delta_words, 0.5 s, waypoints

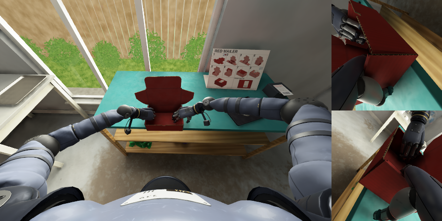R 104 624 387, -10 99 10, -100 -10 1, 72, tips 15 7 126, 20 92 128, 4 96 125, -13 94 122, -27 94 107. L -114 631 424, -4 84 53, -100 -6 3, 3, tips 14 -38 122, 17 -56 123, 5 -56 123, -13 -55 121, -28 -58 110. Base. Head 0 53. Camera 1449, 0 80 61, 100 0 0

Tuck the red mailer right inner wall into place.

R right 3 away 1 tipleft 1 close 11t500507500i500497499m500497500r500498500l500499500 L left 2 down 11 near 2 tipaway 0 close 3t507465481i503518492m500507497r501504498l500500500 B499500500 E501500
